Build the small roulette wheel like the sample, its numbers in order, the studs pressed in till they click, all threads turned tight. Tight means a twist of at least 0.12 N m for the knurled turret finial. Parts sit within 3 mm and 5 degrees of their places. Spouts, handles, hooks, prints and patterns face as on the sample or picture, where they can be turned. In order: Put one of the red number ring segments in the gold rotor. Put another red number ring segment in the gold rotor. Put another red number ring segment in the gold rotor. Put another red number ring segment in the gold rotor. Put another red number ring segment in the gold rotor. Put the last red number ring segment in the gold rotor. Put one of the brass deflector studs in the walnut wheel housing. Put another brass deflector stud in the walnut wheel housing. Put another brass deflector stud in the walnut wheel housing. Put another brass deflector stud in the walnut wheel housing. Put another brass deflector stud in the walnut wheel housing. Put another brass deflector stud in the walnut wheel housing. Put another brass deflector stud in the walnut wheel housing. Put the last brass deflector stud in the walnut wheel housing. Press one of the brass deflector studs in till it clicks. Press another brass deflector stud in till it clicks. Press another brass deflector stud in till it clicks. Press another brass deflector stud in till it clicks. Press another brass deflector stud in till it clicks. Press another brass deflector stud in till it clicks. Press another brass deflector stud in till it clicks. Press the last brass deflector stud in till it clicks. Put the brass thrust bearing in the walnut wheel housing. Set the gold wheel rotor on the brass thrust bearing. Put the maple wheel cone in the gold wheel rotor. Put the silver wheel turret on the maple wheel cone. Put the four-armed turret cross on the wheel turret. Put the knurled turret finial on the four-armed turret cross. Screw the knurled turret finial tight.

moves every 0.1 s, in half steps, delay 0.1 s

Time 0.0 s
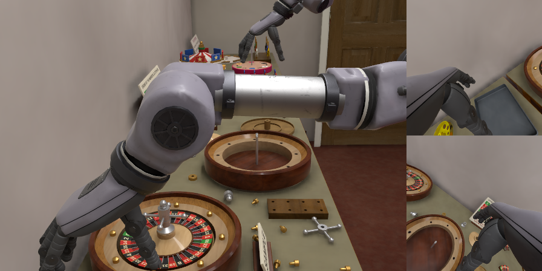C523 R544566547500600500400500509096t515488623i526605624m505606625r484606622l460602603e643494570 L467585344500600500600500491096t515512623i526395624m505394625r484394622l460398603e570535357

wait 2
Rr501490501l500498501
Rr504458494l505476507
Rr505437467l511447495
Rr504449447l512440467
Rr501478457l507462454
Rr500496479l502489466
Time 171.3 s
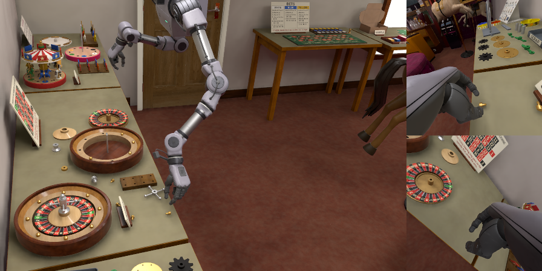C530 R399713794523593530413533464010t515529624i522564626m505544574r489540566l473538559e483677813 L491753552471594482435494576013t515473625i522434626m505456574r489460566l473462560e531664635

L498514500
L498524500
L496526503
L500520500
L500514500
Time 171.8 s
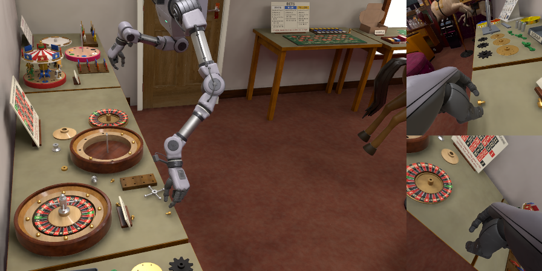C530 R399713793523593530413533464010t515529624i522564626m505544574r489540566l473538559e483677813 L491758552471594482435494576013t515473625i522434626m505456574r489460566l473462560e527668637

L500510500
hold
hold
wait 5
L500500502
hold
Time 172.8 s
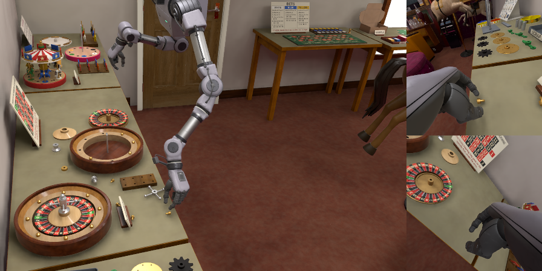C530 R399713793523593530413533464010t515529624i522564626m505544574r489540566l473538559e483677813 L491759552471594482435494576013t515473625i522434626m505456574r489460566l473462560e525668637

hold
hold
L505512491500498500500
L511524482500496500500
L509530482
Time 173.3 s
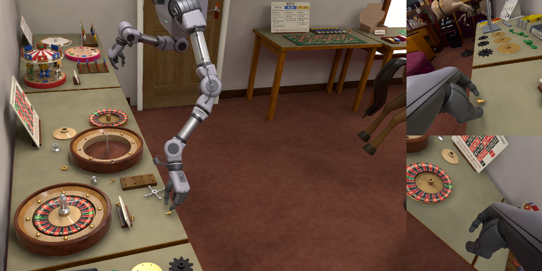C530 R399713793523593530413533464010t515529624i522564626m505544574r489540566l473538559e483677813 L492762550471594482434494575013t515473625i522434626m505456574r489460566l473462560e522670637

L505526491500498500500
L502520500
L500516502
hold
hold
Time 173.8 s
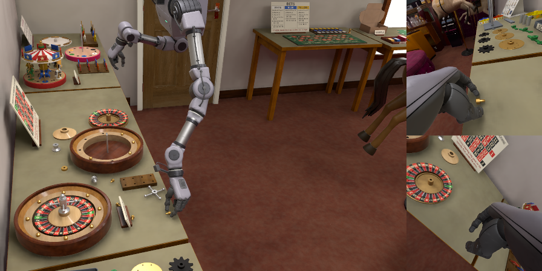C530 R399713793523593530413533464010t515529624i522564626m505544574r489540566l473538559e483677813 L492767549471594482433494574013t515473625i522434626m505456574r489460566l473462560e515672637

L500502500
Lt500499499
hold
Lt500497500i500502500
Lt500496500i500505500
Lt500496500
Lt500495500i500506500
Lt500496500i500506500
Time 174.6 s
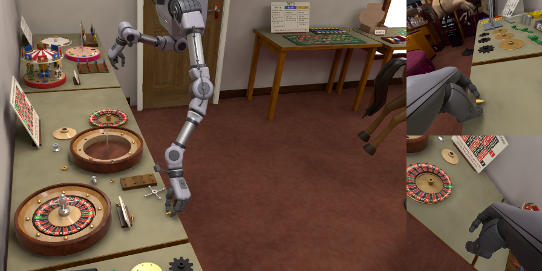C530 R399713793523593530413533464010t515529624i522564626m505544574r489540566l473538559e483677813 L493767549471594482433494574007t515470624i522439626m505456574r489460566l473462560e515672637

Lt500495500i500506500
Lt500494500i500507500
Lt500497499i500504499
Lt501492497i500507496m500500499r500500499l500500499
Lt501487495i499511494m500500497r500500497l500500497
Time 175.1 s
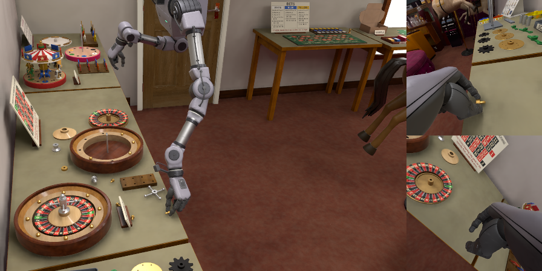C530 R399713793523593530413533464010t515529624i522564626m505544574r489540566l473538559e483677813 L492767549471594482433494574003t515468625i521444626m505456574r489460566l473462560e515672637

Lt501485495i499512495
Lm500500497r500500497
Lt502487496m500500497r500500497l500500498
Li499512495m500500497l500500498
Lm500500497r500500497l500500498
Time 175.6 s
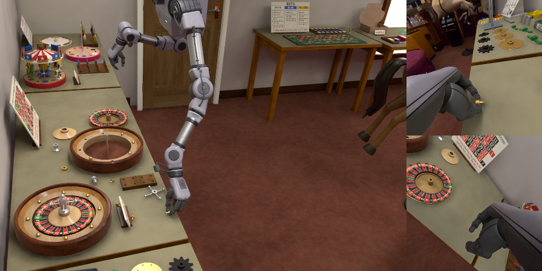C530 R399713793523593530413533464010t515529624i522564626m505544574r489540566l473538559e483677813 L492767549471594482433494574001t514467624i521444625m505456570r489460561l473462556e515672637

L500498500m500500497r500499497l500500498
L502480500
L500456500t502489497i499510496m500500497r500499498l500499498
L496428503497506494500t503493498i500506498m500500497r500499498l500499498
L488414510494514491500m500499498r500499499
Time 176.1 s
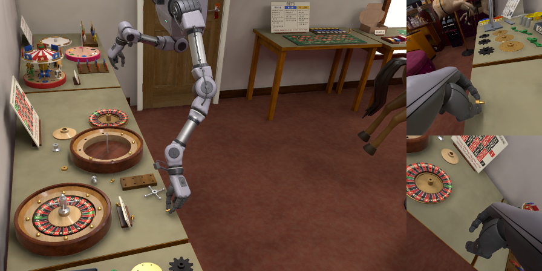C530 R399713793523593530413533464010t515529624i522564626m505544574r489540566l473538559e483677813 L492760549472594481433495574001t514467624i521445625m505456565r488459557l473462553e525668636

L475424522491522485500t503492498r500499500l500499499
L465442532489528482500t502490498i499509497
L458462538489530482500t502489497i499510496m500500499r500499500l500499499
L456472540488532480500t502488496i499512495r500499499
L454478542488532480500t502487496i499513495
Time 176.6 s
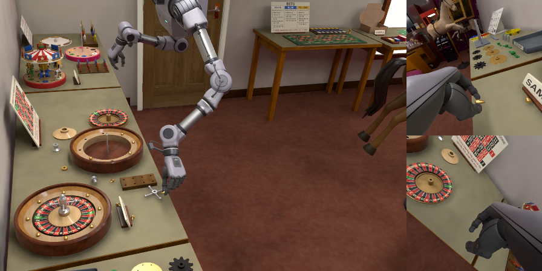C530 R399713793523593530413533464010t515529624i522564626m505544574r489540566l473538559e483677813 L485744556482596478452511587001t515466624i521444626m505455563r488457557l472460551e536663637

L454484542488530480500
L454488542486530480500t502489497i499511496m500499500
L451488545486530480500t503491497i499510496
L451490547489530482500t503492498i499508497
L451492547489530482500t503495499i500506498m500500501r500501501
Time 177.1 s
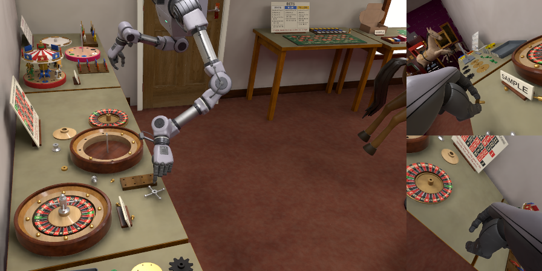C530 R399713793523593530413533464010t515529624i522564626m505544574r489540566l473538559e483677813 L473740568493595470481528594002t514466624i521444626m505455563r488457556l472460551e535669646

L453496547486530480500m500501502r500501502l500500501
L451496549486530480500
L451496549488532480500t501492498
L451496547488532480500t501493498m500500501l500501501
L451498547489530482500
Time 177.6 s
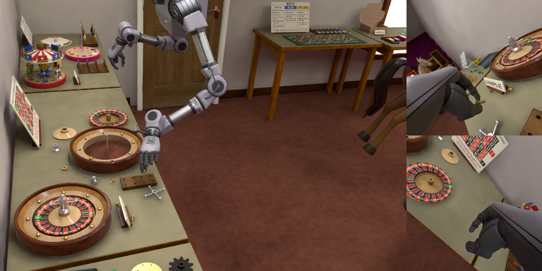C530 R399713793523593530413533464010t515529624i522564626m505544574r489540566l473538559e483677813 L460738580502592460514539591002t515467625i521444626m505456565r488458558l472460552e531675658

L451500547489530482500t501491498i499508497
L453502547486530480500t501490497i499509496m500500499r500500499l500499499
L453502547486530480500t501489497i499510496m500500498
L453502548489530482500t502488496i499511495r500499499
L453502547489530482500t502489497i499510496r500499499l500500499
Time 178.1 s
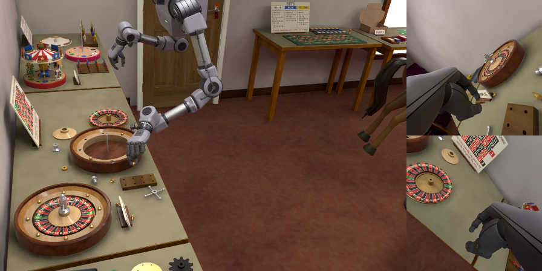C530 R399713793523593530413533464010t515529624i522564626m505544574r489540566l473538559e483677813 L447738592506585448546544578001t514466624i521444625m505456564r488458557l472460552e525680668

L455504544488530480500t503488497i499511496
L455506544488530480500t503487496i499512495m500499499
L455506546488532480500t503489497i499511496
L457508546489532482500t503488496i499512495
L459510544489530482500i499513495
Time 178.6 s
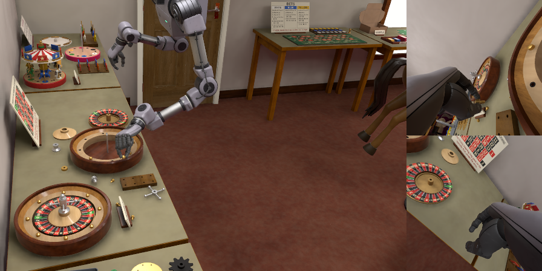C530 R399713793523593530413533464010t515529624i522564626m505544574r489540566l473538559e483677813 L435739604506578437573540556001t515466624i521444625m505455563r488457556l472460551e521682676

L458512542488530480500
L460512539488530480500
L462518539489530482500
L469524534489528482500
L476530526491524483500
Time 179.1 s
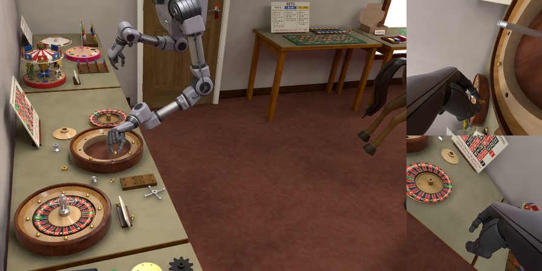C530 R399713793523593530413533464010t515529624i522564626m505544574r489540566l473538559e483677813 L424742614501569428591529529001t515466624i521444625m505455563r488457556l472460551e516684680

L484534515494518489500
L493536505497510494500
L500528500t503489497i499511496
L500518500t502493498i499507497
L498508500t502495499i499506498m500501501r500501501l500500501
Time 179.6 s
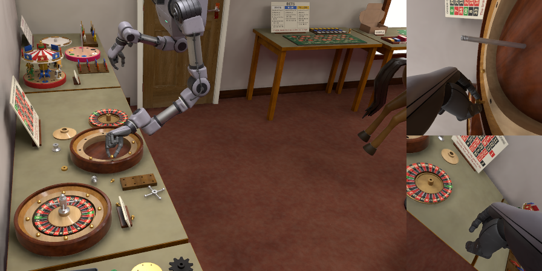C530 R399713793523593530413533464010t515529624i522564626m505544574r489540566l473538559e483677813 L422750617498566425596523518002t515466624i521444626m505455563r488457556l472460551e513685678

Lm500501502
Lr500501502l500500502
Lm500500502
hold
hold
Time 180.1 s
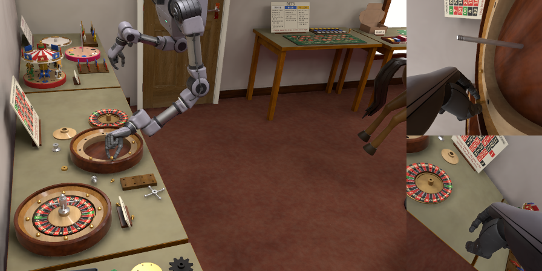C530 R399713793523593530413533464010t515529624i522564626m505544574r489540566l473538559e483677813 L421751617498566425596523518002t515467625i521444626m505455565r488458558l472460553e513685678

L502504500
L504508499
L504510499
L502508498
L498504498
L498504498
